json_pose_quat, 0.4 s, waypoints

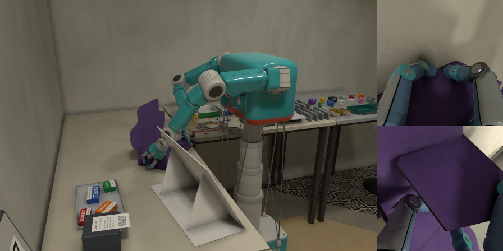R 432 -48 861, 55 64 -55, 35 42 84, 0, tips 0 -7 122, 98 0 107, 0 4 122, -88 0 113. L 594 96 843, 45 -44 -78, 89 15 43, 25, tips 0 15 120, 16 0 123, 0 -23 122, -32 0 124. Base. Camera 837 1508 1538, -28 -90 -34, -95 31 -1
{"right": {"position": [0.432, -0.048, 0.861], "rotation": [0.166, 0.304, 0.825, 0.447], "gripper": 0.000, "thumb": [0.000, -0.007, 0.122], "index": [0.098, 0.000, 0.107], "middle": [0.000, 0.004, 0.122], "ring": [-0.088, 0.000, 0.113]}, "left": {"position": [0.594, 0.096, 0.843], "rotation": [0.332, 0.653, 0.681, -0.001], "gripper": 0.025, "thumb": [0.000, 0.015, 0.120], "index": [0.016, 0.000, 0.123], "middle": [0.000, -0.023, 0.122], "ring": [-0.032, 0.000, 0.124]}, "base": [0.000, 0.000, 0.000]}

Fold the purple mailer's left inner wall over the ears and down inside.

{"right": {"position": [0.434, -0.047, 0.859], "rotation": [0.165, 0.303, 0.826, 0.446], "thumb": [0.000, -0.005, 0.121], "index": [0.099, 0.000, 0.106], "middle": [0.000, 0.000, 0.120], "ring": [-0.086, 0.000, 0.114]}, "left": {"position": [0.593, 0.095, 0.825], "rotation": [0.346, 0.649, 0.678, -0.005], "gripper": 0.038, "index": [0.015, 0.000, 0.123], "middle": [0.000, -0.036, 0.126]}}
